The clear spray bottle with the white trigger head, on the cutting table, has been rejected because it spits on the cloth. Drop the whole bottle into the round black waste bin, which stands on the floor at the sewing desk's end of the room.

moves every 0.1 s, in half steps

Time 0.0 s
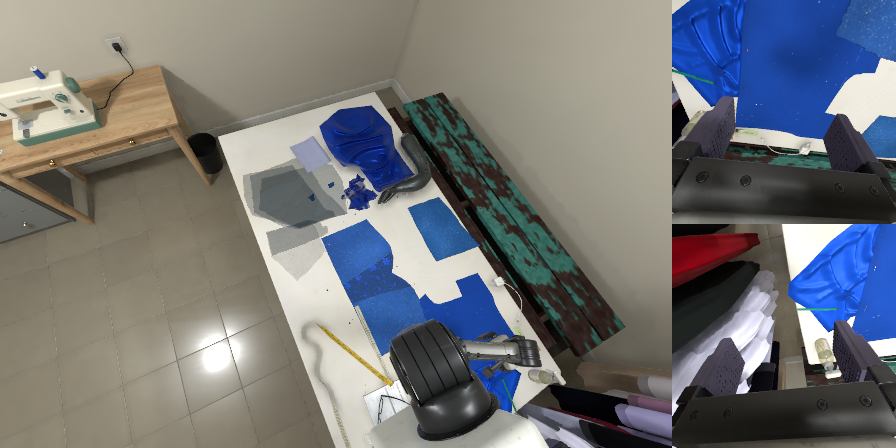C566 R693760164500600500458500591094e630711112 L661768242500600500458500591094e580715246

hold
B500500504
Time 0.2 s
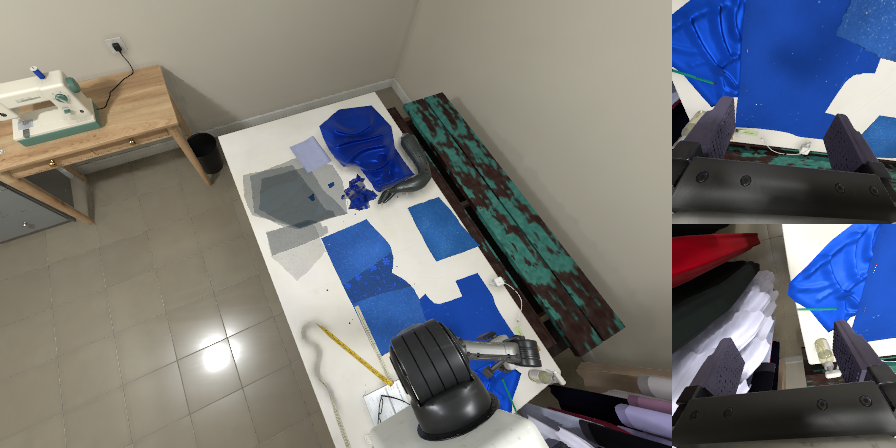C566 R693760164500600500458500591094e630711112 L661768242500600500458500591094e580715246

B500500514
B500500528
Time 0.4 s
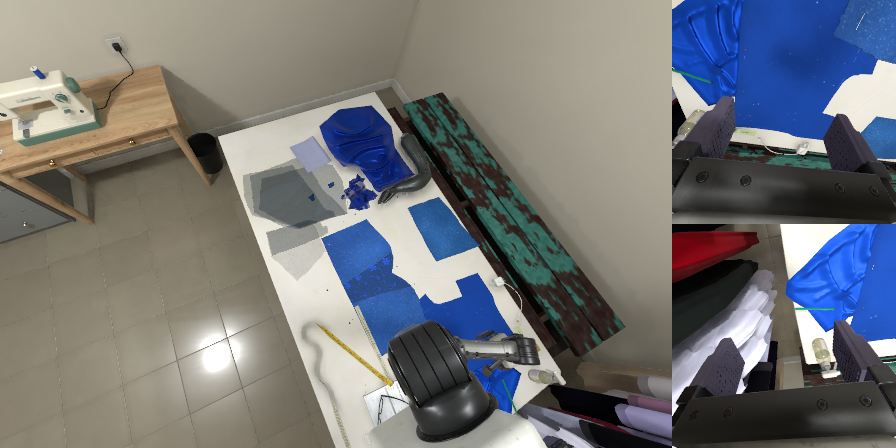C566 R693760167500600500456500590094e631711113 L660768245500600500456500590094e579715246

B500500542
B500500554
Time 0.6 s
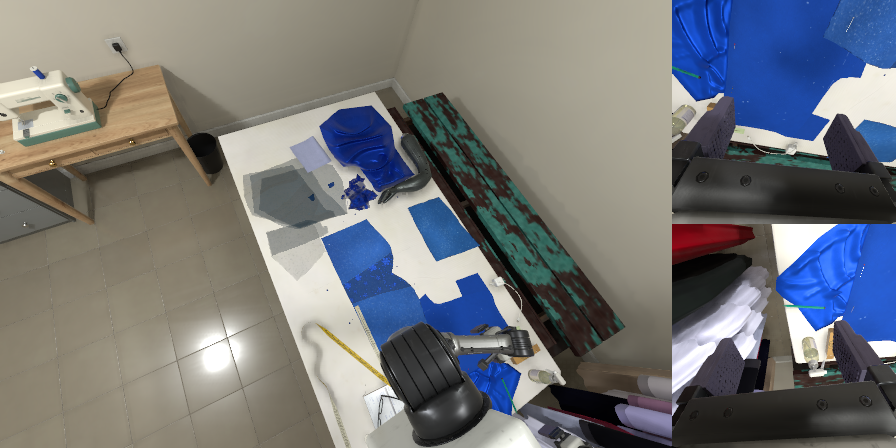C566 R694760176500600500450500587094e635711117 L655768251500600500450500587094e575715247

B500500564
B500500571
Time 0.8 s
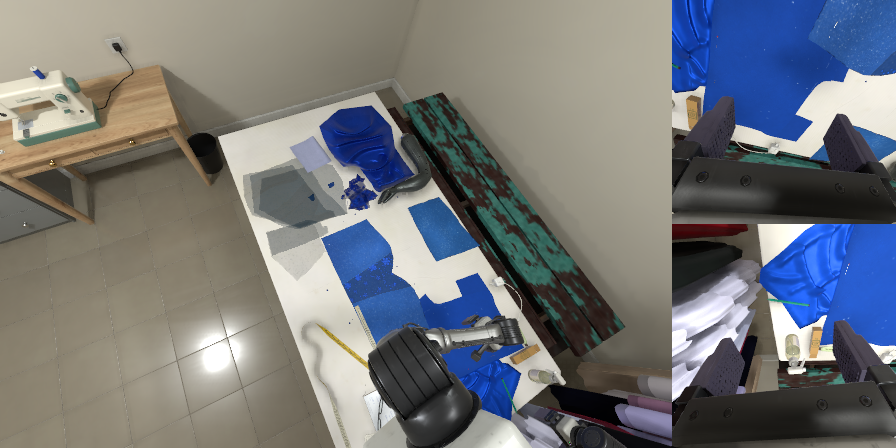C566 R695760189500600500442500582094e641711123 L649768259500600500442500582094e570715248

B500500576
B500500579
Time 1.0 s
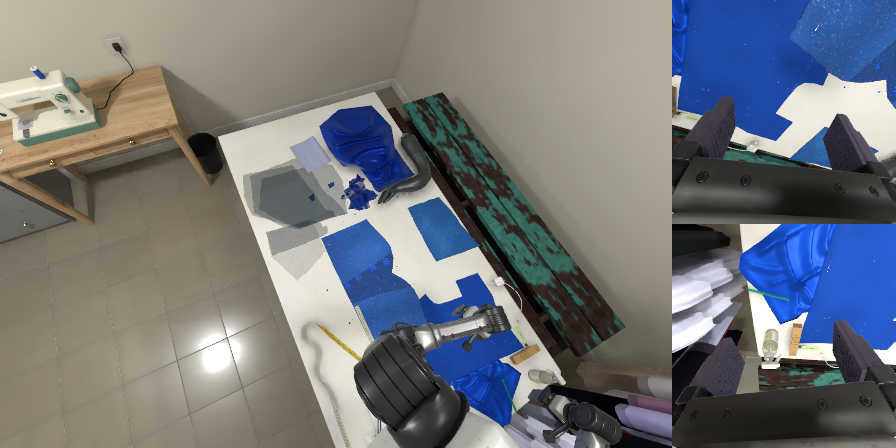C566 R693760203500600500434500575094e647711132 L640768268500600500433500575094e563715248

B500500579
B500500574
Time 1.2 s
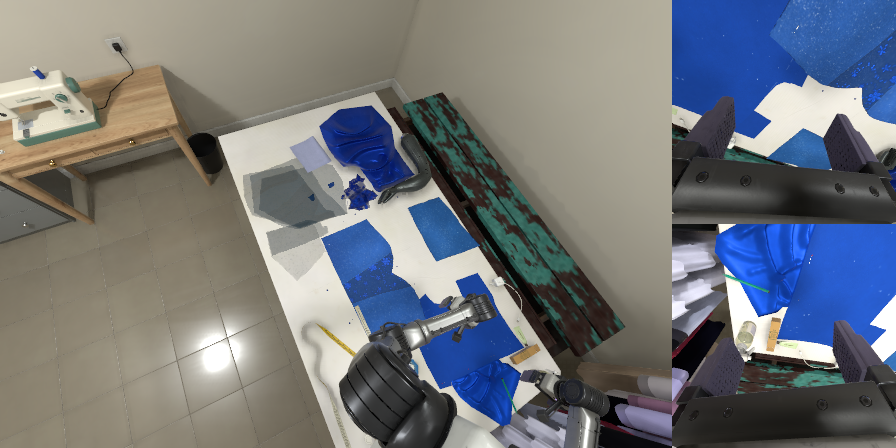C566 R691760218500600500425500567094e653711142 L630768277500600500425500567094e556715248

B500500568
B500500559
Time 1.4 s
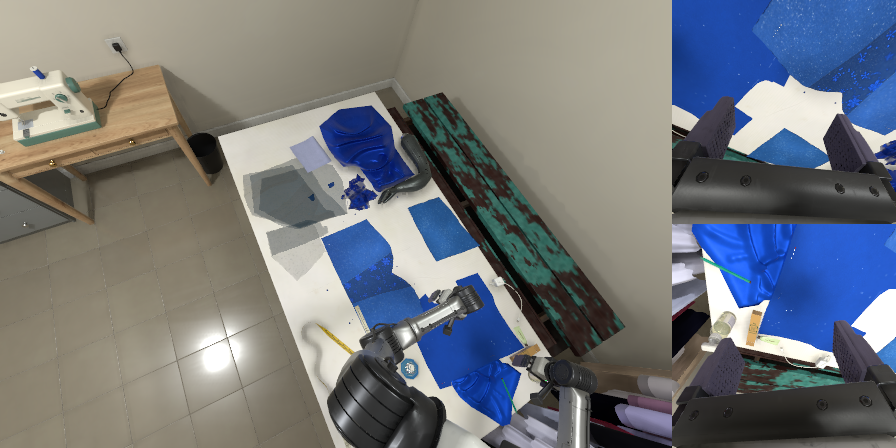C566 R687760230500600500420500559094e657711151 L622768282500600500419500559094e550715247

B500500548
B500500534
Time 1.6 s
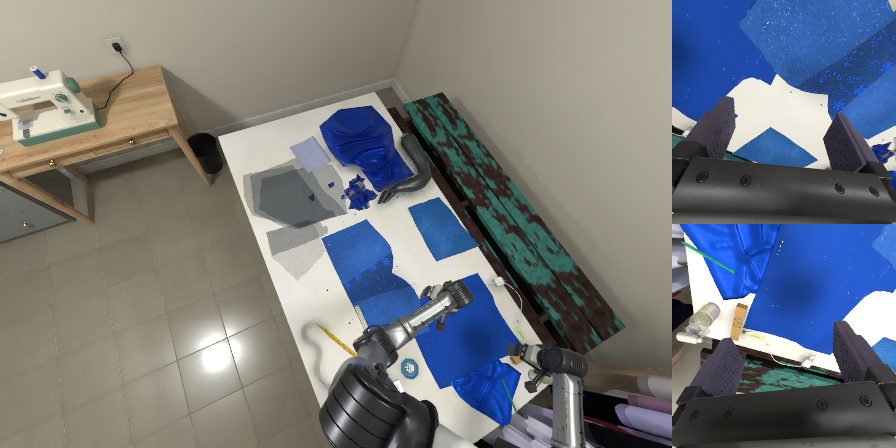C566 R684760238500600500416500554094e659711158 L615768286500600500416500554094e545715245

B500500520
hold
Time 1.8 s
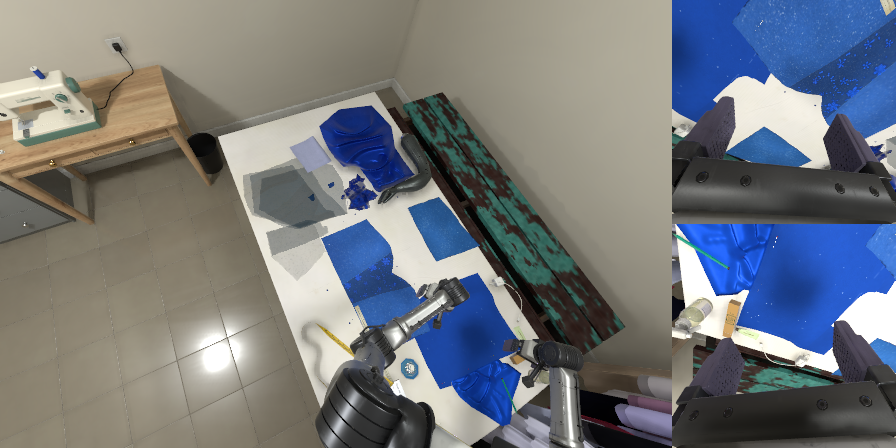C566 R683760240500600500415500552094e660711162 L613768287500600500415500552094e543715245

hold
hold
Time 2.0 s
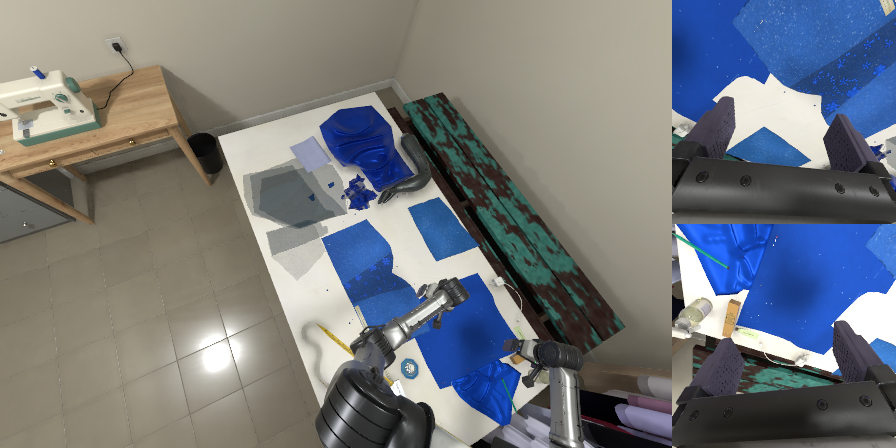C566 R683760240500600500415500552094e660711162 L613768287500600500415500552094e543715245

hold
hold
R520498492500490500464
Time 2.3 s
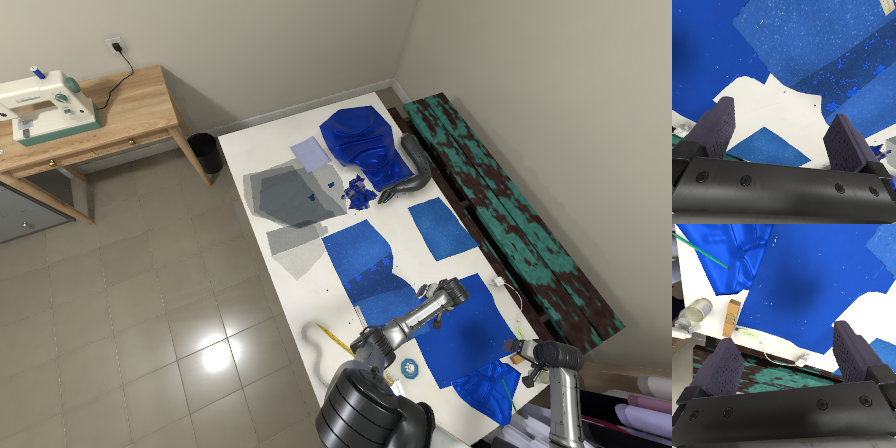C566 R683760240500600500415500552094e660711162 L613768287500600500415500552094e543715245

R544498483500480500500
R567496476500470500500
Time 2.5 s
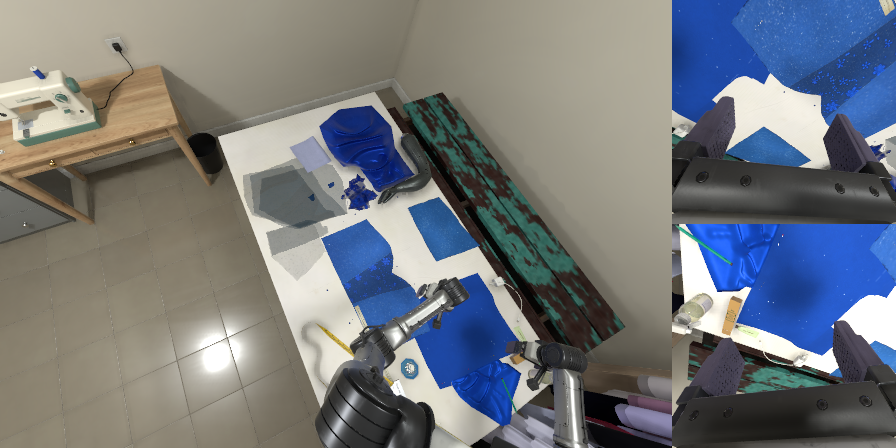C566 R687760238500600500411500546094e663709160 L613768287500600500415500552094e543715245

R577496471500464500500
R582494468500460500500
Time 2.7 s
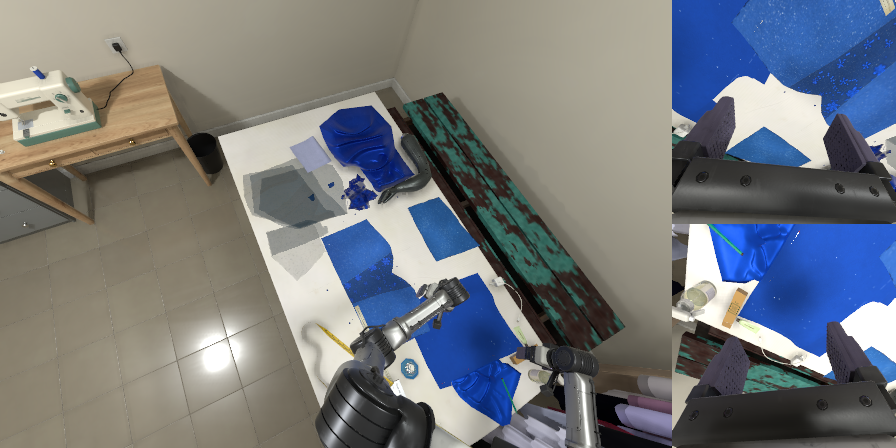C566 R694760236500600500406500535077e668706159 L613768287500600500415500552094e543715245

R585494467500460500500
R584494469500460500500
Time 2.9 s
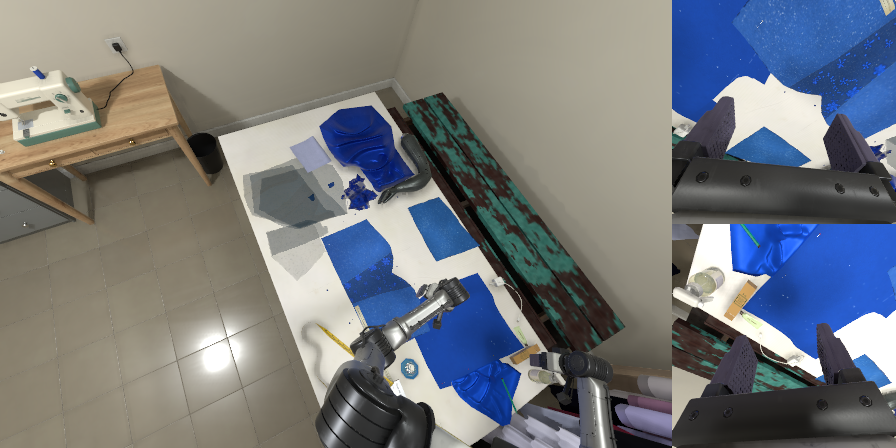C566 R703759232500600500402500521059e674702157 L613768287500600500415500552094e543715245

R585496467500460500500
R585496467500460500500
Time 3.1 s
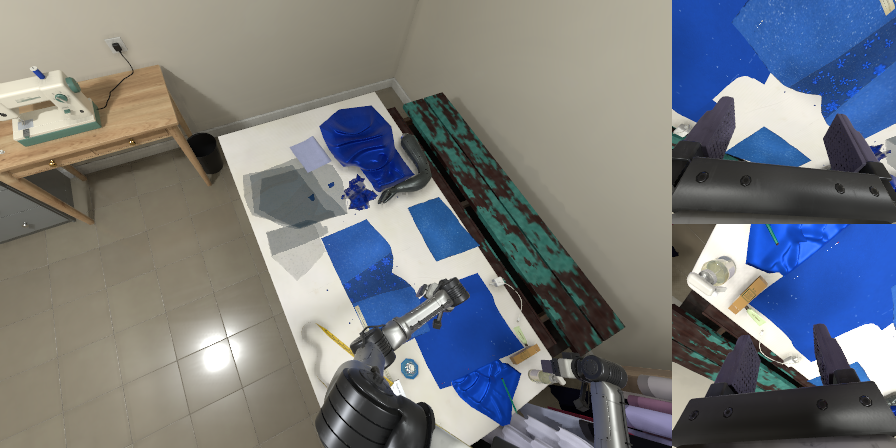C566 R712759229500600500400500506058e678699156 L613768287500600500415500552094e543715245

R584494469501460498500
R584494469501460498500
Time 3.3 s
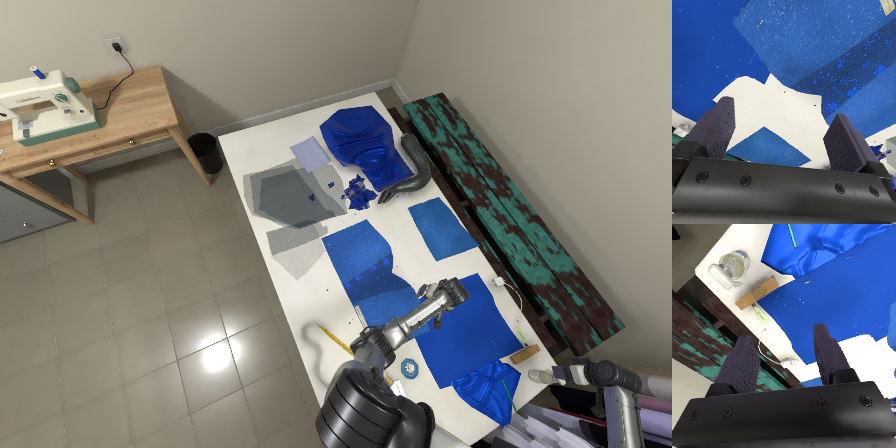C566 R721758225500600500400500492058e682695155 L613768287500600500415500552094e543715245

R583494467500460500500
R583494467500460500500
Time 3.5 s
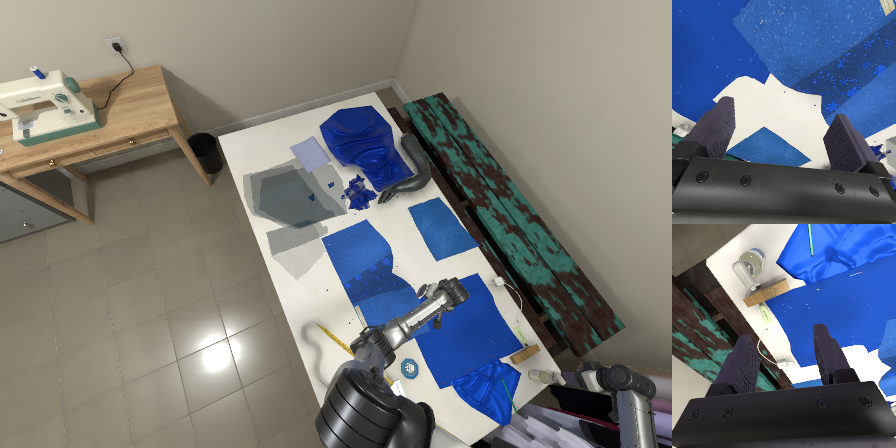C566 R729758222500600500403500478058e686692156 L613768287500600500415500552094e543715245

R582494468500462500500
R570496473500466500500
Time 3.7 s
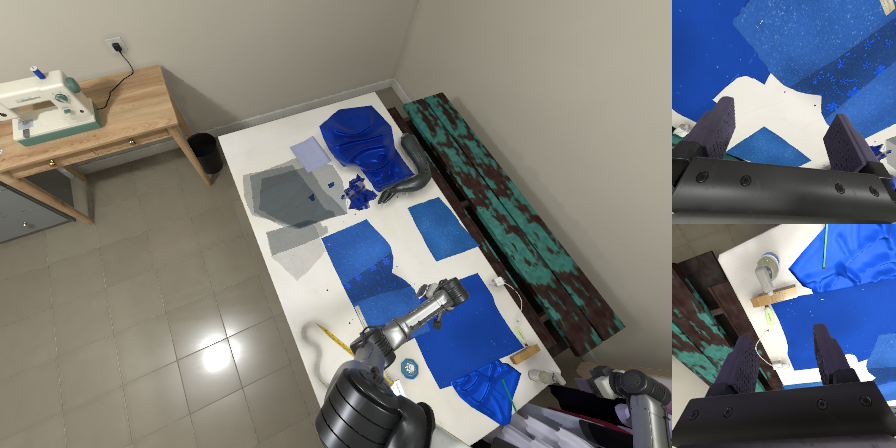C566 R738757218500600500407500464058e689688157 L613768287500600500415500552094e543715245

R555498480500474500500
R529500489501484498500
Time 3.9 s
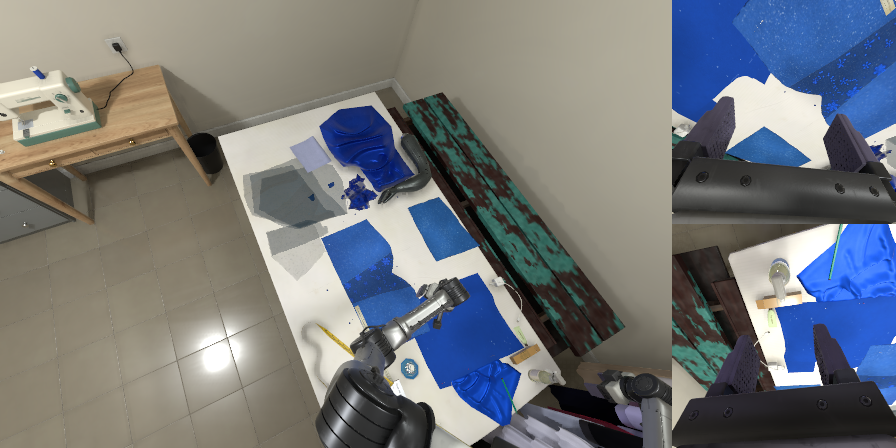C566 R744757216499600500411499455058e691686159 L613768287500600500415500552094e543715245

hold
R501500498
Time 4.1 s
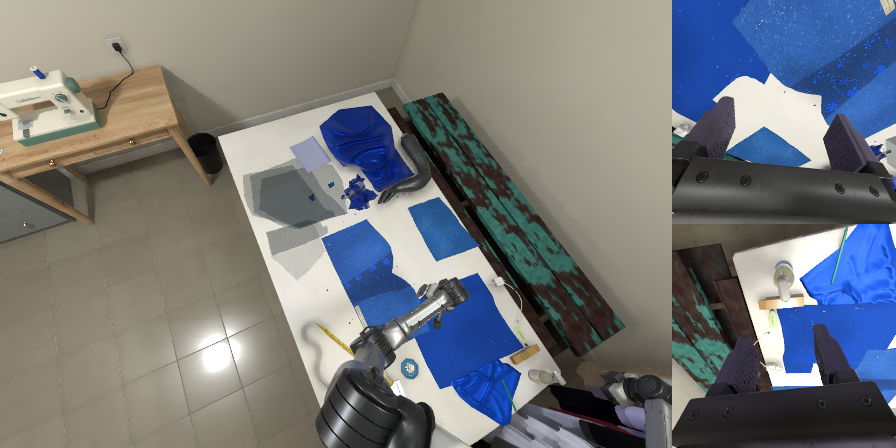C566 R745757216500600500412500452058e691686159 L613768287500600500415500552094e543715245

hold
hold
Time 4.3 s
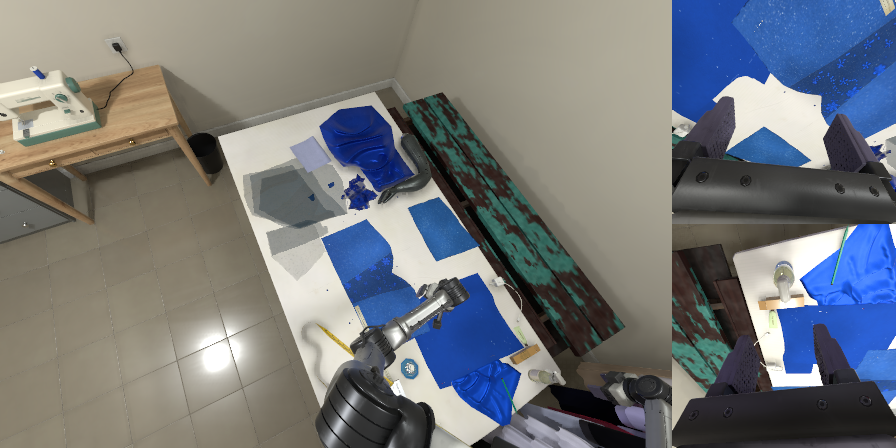C566 R745757216500600500412500452058e691686159 L613768287500600500415500552094e543715245

R500508500e499510502 L500508500e500508500
R500522500e499522502 L500522500e500522500
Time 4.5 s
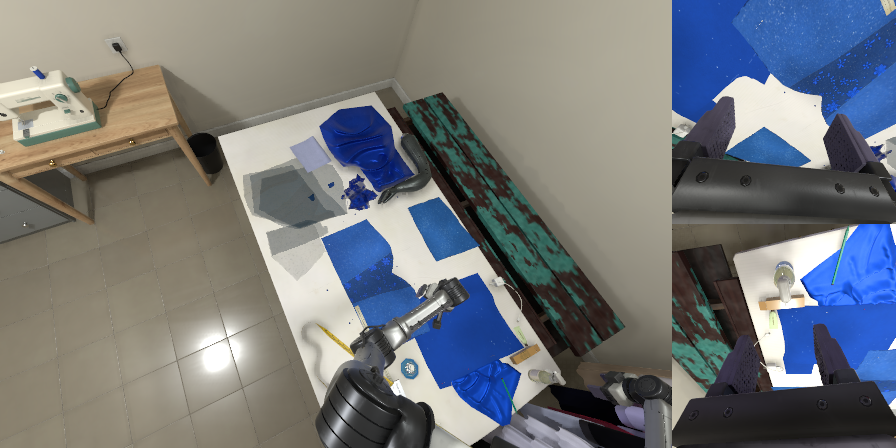C566 R745758216500600500412500453058e691686159 L613769287500600500415500552094e543715245

R497538501e499538502 L500538500e500536500
R499548502e498544506 L500548500e500542500
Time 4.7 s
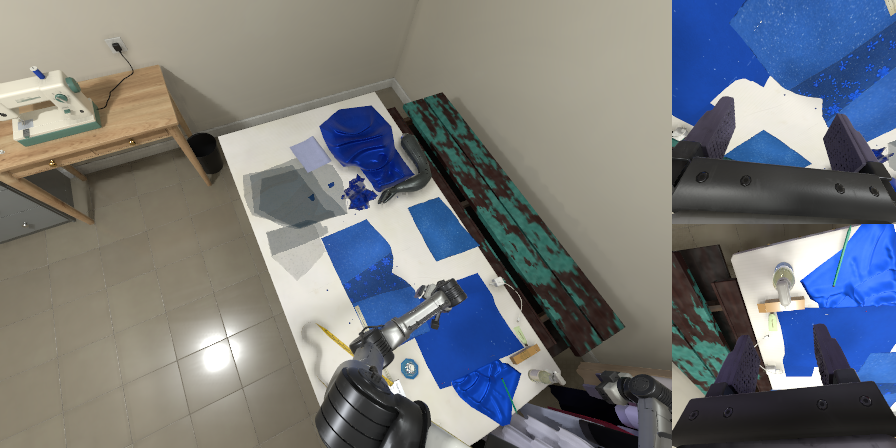C566 R745762216500600500412500453058e691690159 L613774287500600500415500552094e543719245

R500552500e497546508 L500552500e500544500
R500548500e499544504 L500548500e500542500
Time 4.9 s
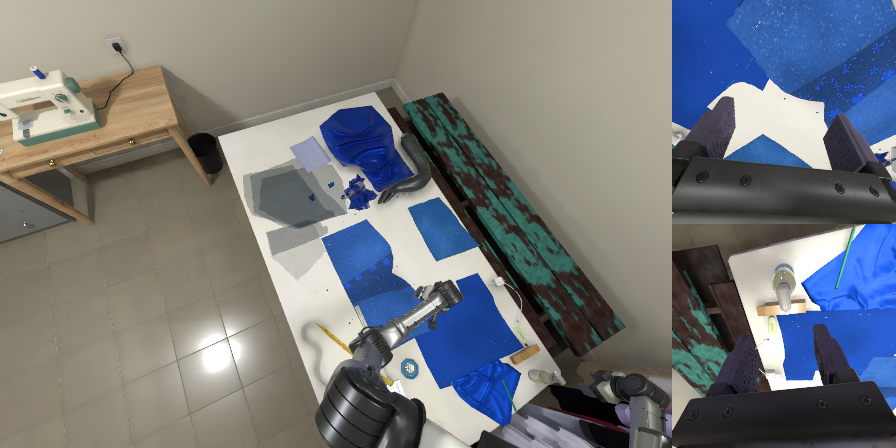C566 R745768216500600500412500453058e691695160 L613779287500600500415500552094e544723245

R500542500e500542500 L500542500e500542500
R500540500e502542501 L500540500e500544500
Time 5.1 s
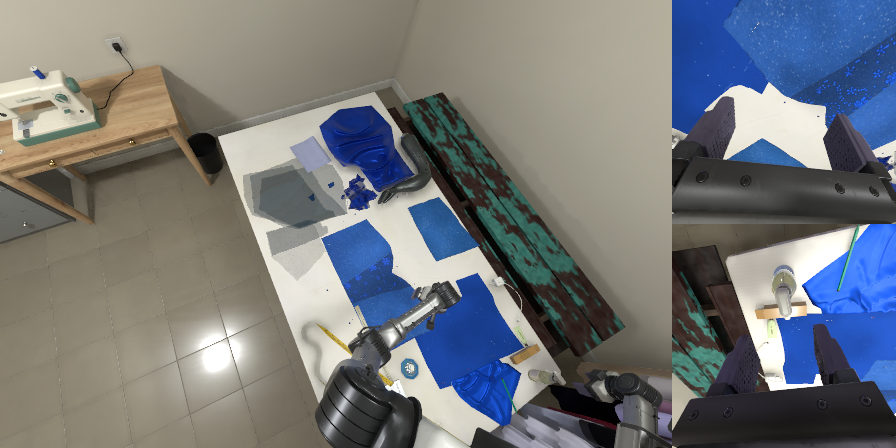C566 R745772216500600500412500453058e691699160 L613783287500600500415500552094e544727245

R500542500e500542500 L500542500e500544500
R500544500e499544502 L500546500e500544500
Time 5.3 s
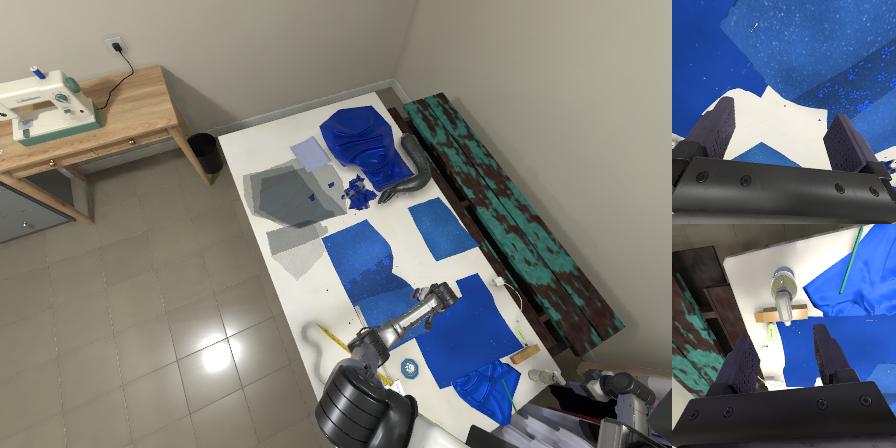C566 R745777216500600500412500453058e691704160 L613788287500600500415500552094e544732245

R500542500e500542500 L500542500e500544500
R500542500e500542500 L500540500e500544500
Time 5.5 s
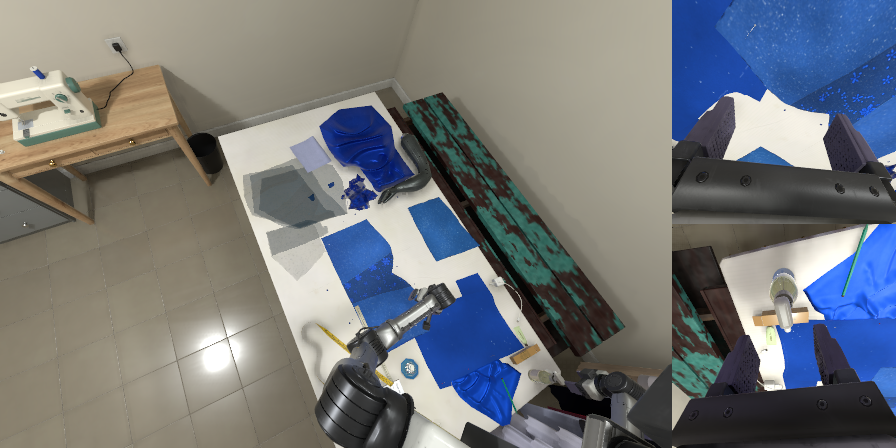C566 R745781216500600500412500453058e691708160 L613792287500600500415500552094e544736245

R500538500e501540498 L500538500e498544499
R500528500e502538494 L498530499e498542499
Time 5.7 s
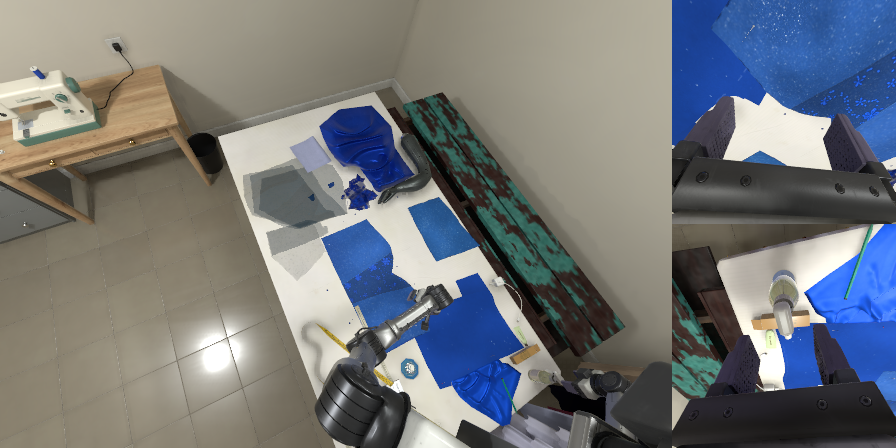C566 R745785216500600500412500453058e691713160 L613796287500600500415500552094e544741245

R500514500e504522495 L500514500e498526499
hold
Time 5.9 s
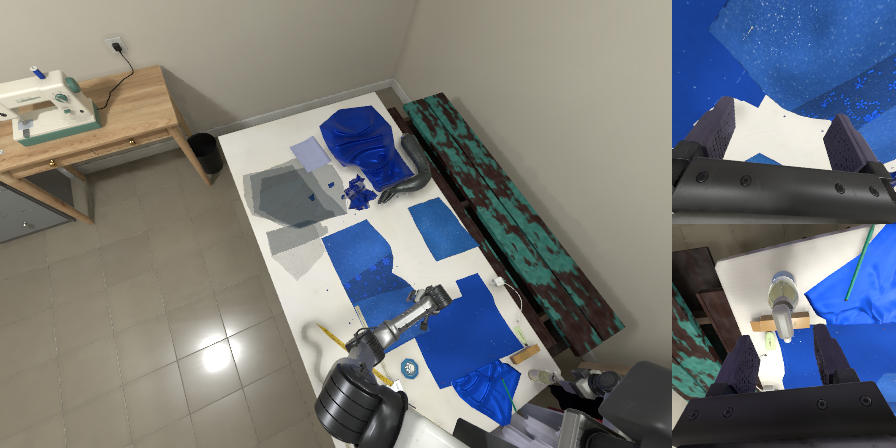C566 R745786216500600500412500453058e691716159 L613797287500600500415500552094e543744245

hold
hold
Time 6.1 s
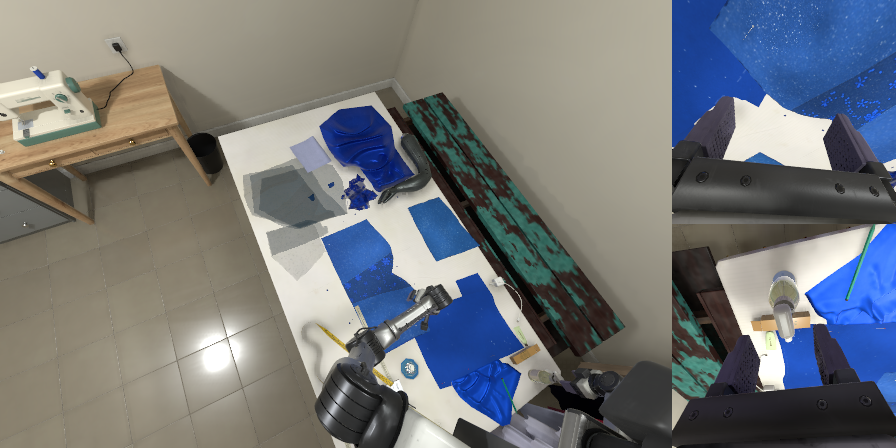C566 R745786216500600500412500453058e691715159 L613797287500600500415500552094e543744245

hold
R497520497499500502492
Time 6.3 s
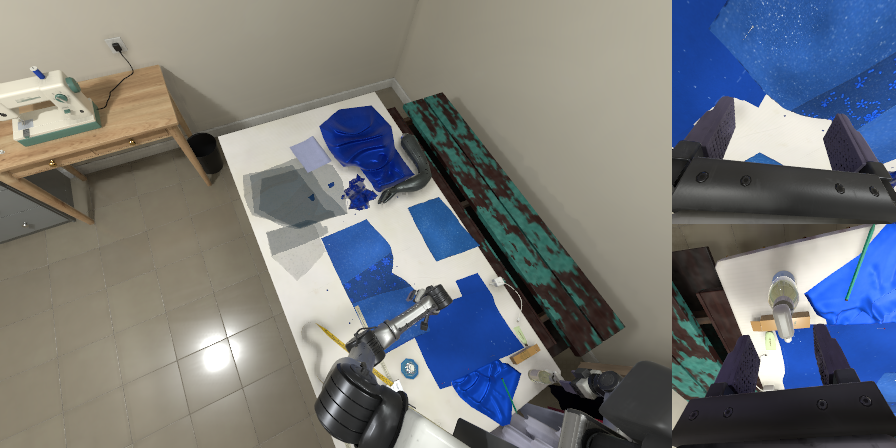C566 R745786216500600500412500453058e691715159 L613797287500600500415500552094e543744245

R497540495499500502486
R496552494
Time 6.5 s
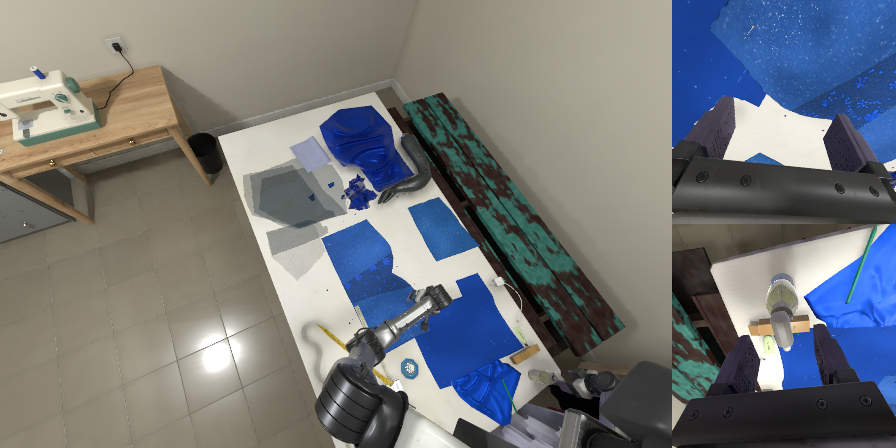C566 R745791215499600500412499453058e690716161 L613797287500600500415500552094e543744245

R499550497
R501540498
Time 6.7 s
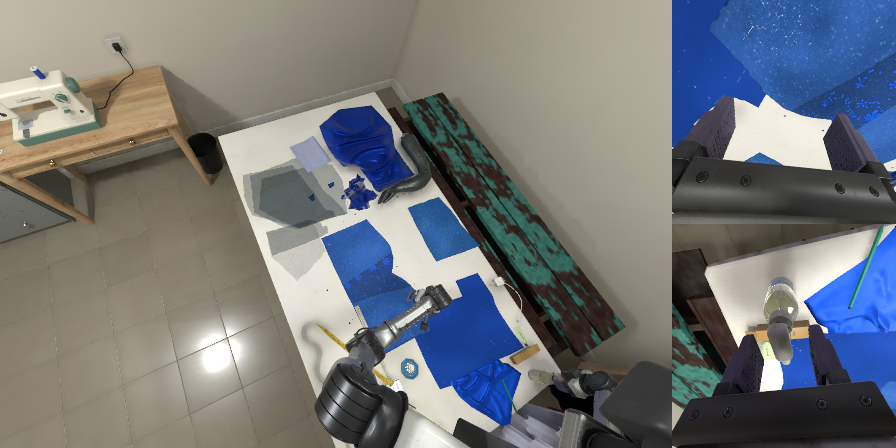C566 R745796215499600500412499453045e689718164 L613797287500600500415500552094e543744245

R500528500
R500514500
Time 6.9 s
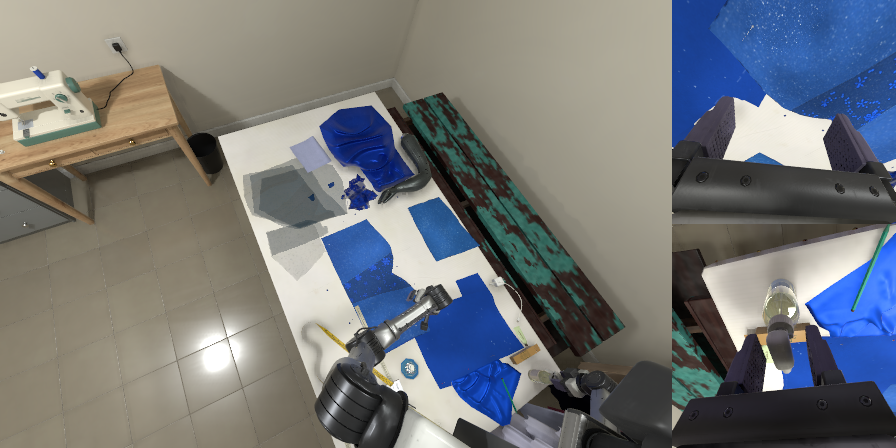C566 R745799215499600500412499453044e689718166 L613797287500600500415500552094e543744245

hold
hold
R500500500500500500460
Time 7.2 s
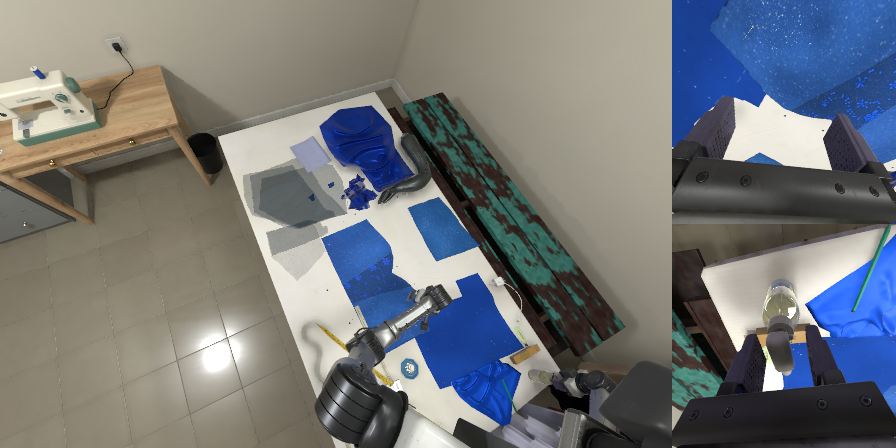C566 R745799215499600500412499453044e689719166 L613797287500600500415500552094e543744245

R500500500500500500460
R500500500500500500460
hold
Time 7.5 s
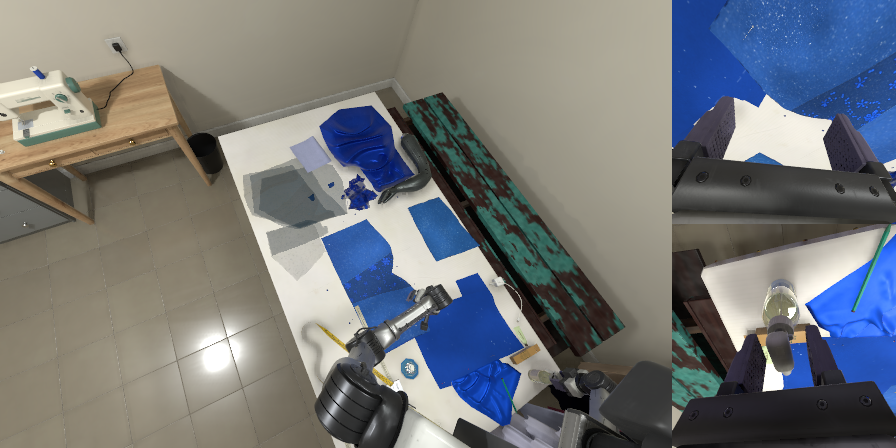C566 R745799215499600500412499453042e689719167 L613797287500600500415500552094e543744245

hold
R500500500500500500463
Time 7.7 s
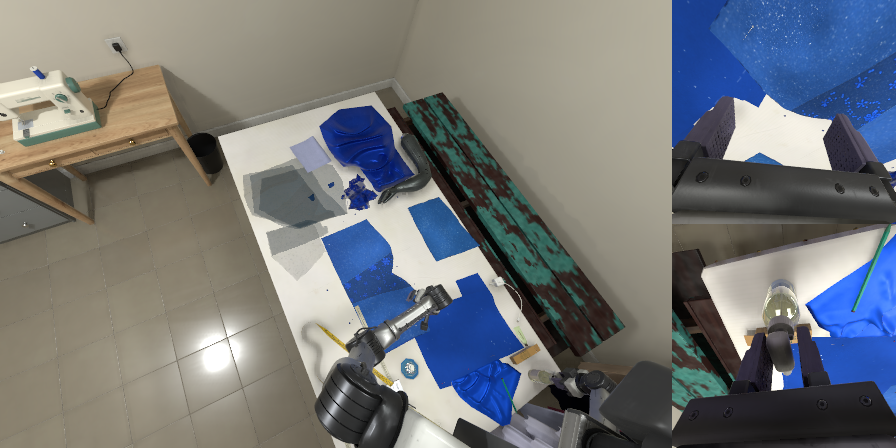C566 R745799215499600500412499453024e689719166 L613797287500600500415500552094e543744245

hold
hold
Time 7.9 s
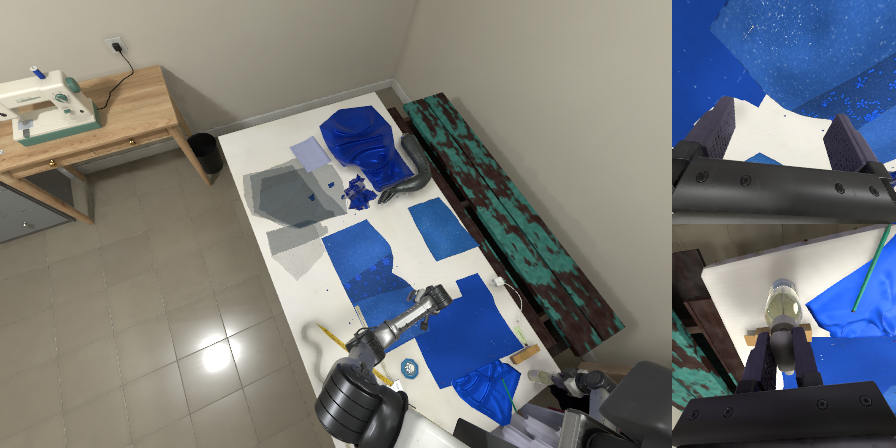C566 R745799215499600500412499453020e689719166 L613797287500600500415500552094e543744245

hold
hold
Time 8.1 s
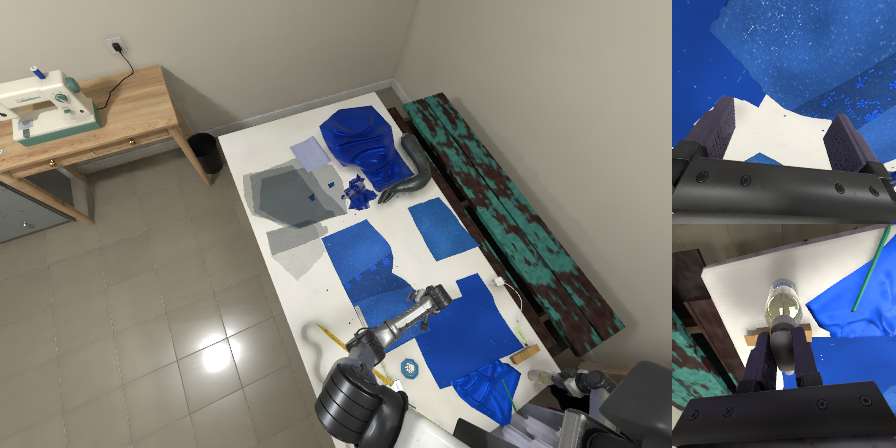C566 R745799215499600500412499453020e689719166 L613797287500600500415500552094e543744245

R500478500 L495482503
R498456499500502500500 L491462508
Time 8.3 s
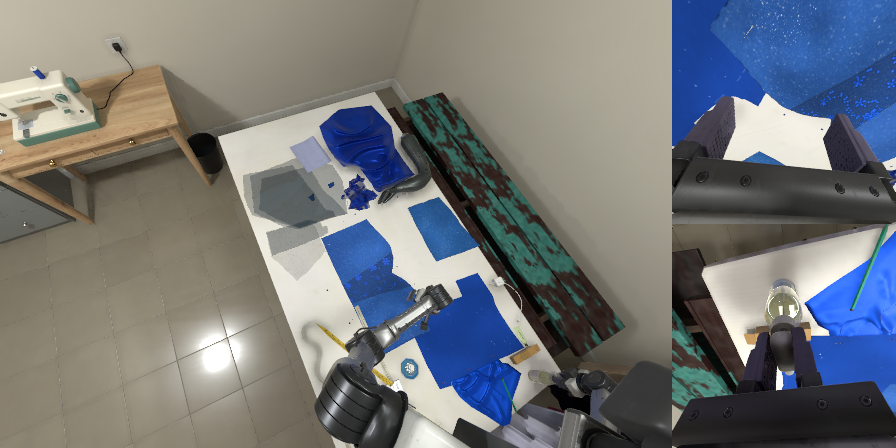C566 R745796215499600500412499453020e689718166 L612795287500600500415500552094e543744245

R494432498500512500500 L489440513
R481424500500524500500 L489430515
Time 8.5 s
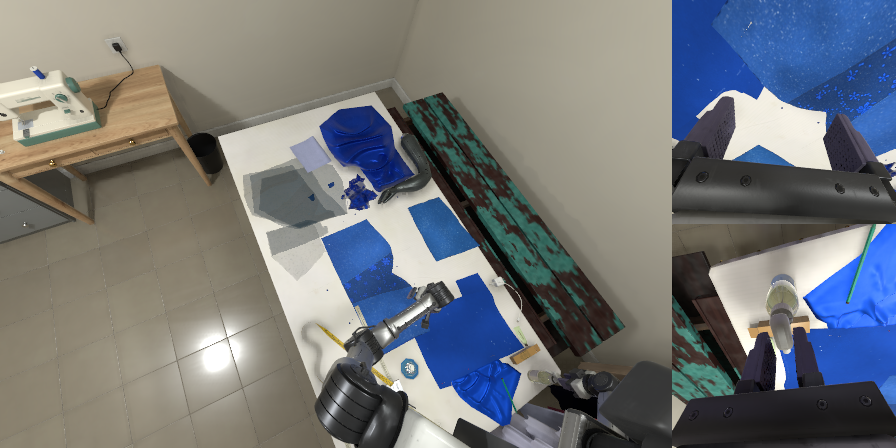C566 R744789215500600500410500457019e690717160 L611788289500600500415500552094e542744245

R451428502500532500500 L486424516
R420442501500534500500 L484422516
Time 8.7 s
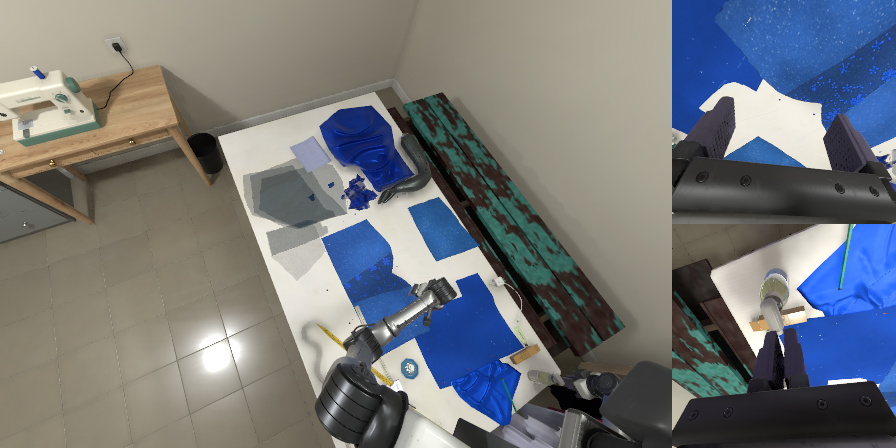C566 R738781215500600500405500468001e690716154 L610780290500600500415500552094e541744247

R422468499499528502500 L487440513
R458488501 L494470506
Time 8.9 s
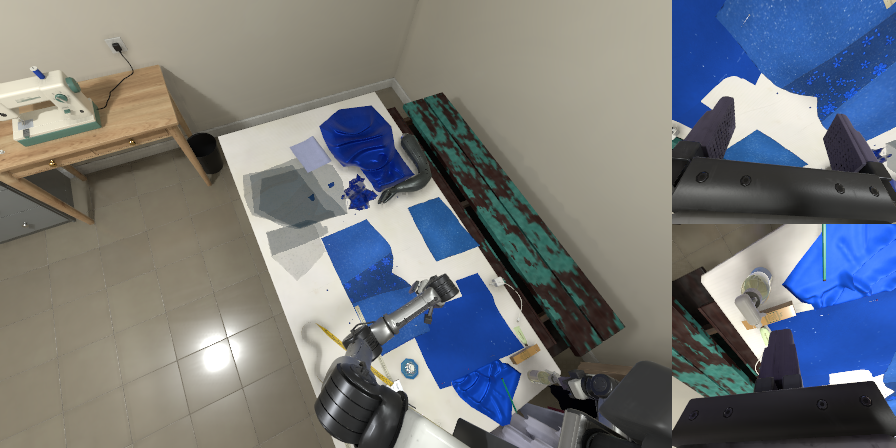C566 R731779215500600500403500477000e689716147 L609775292500600500415500552094e541744248

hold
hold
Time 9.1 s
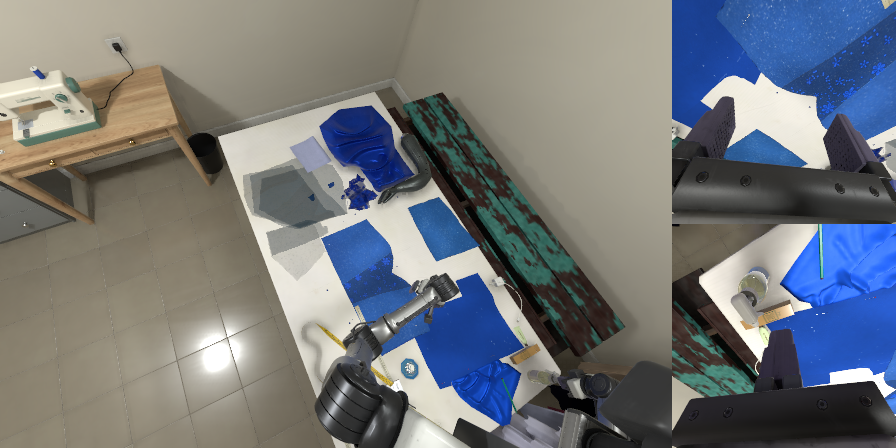C566 R730778215500600500403500477000e688717147 L609774292500600500415500552094e541744248

hold
R513506500500494500540 L500500500
